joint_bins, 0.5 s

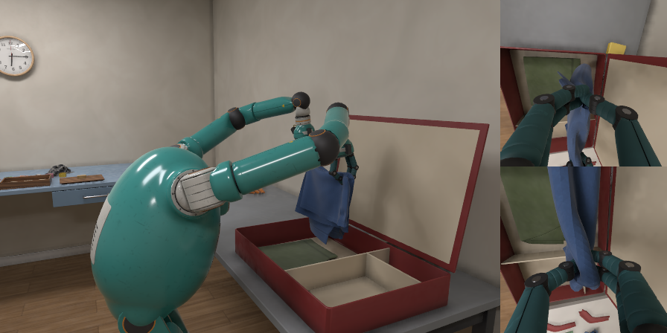R joints 122 48 -73 74 98 -98 49, 584 -99 326, 17 1 -99, 98 9 17, 3, tips 0 -10 143, 12 11 145, -12 11 145. L joints 131 54 -81 78 -74 97 58, 562 125 363, 17 1 -99, 98 9 17, 0, tips 0 4 142, 12 0 142, -12 -9 145. Torso joints 435. Base. Camera -141 -1164 608, 33 93 -18, 94 -34 0

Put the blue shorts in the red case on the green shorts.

120 130 127 137 118 141 131 0 128 128 128 128 128 128 128 128 128 122 132 126 141 117 114 134 0 128 128 128 128 128 128 128 128 128 128 128 128 128
